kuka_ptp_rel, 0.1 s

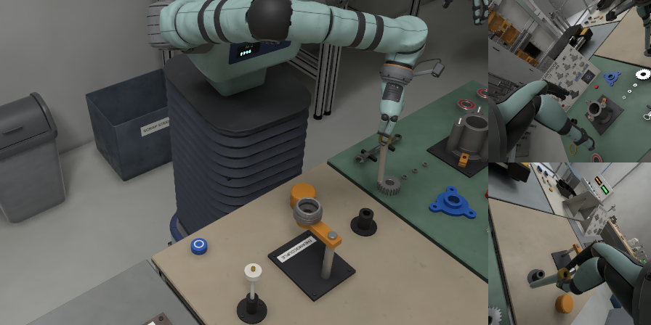R joints 126 16 -99 72 -128 121 -91, 520 44 219, 1 -1 -100, 58 -82 1, 11, tips 13 23 105, 13 55 105, 5 38 53. L joints -8 96 58 121 132 -110 70, 372 390 350, 0 0 -100, -100 0 0, 81, tips 13 10 103, 18 -89 104, 3 -90 105. Torso joints 211. Base. Camera 1123 -684 925, -64 40 -66, 53 85 1

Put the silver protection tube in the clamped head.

R: PTP_REL {A1 0.96, A2 4.50, A3 -0.19, A4 4.17, A5 0.09, A6 -1.48, A7 -1.77}
R: GRIP(0.0)
L: PTP_REL {A1 0.00, A2 -0.06, A3 0.02, A4 -0.02, A5 0.00, A6 -0.03, A7 -0.04}
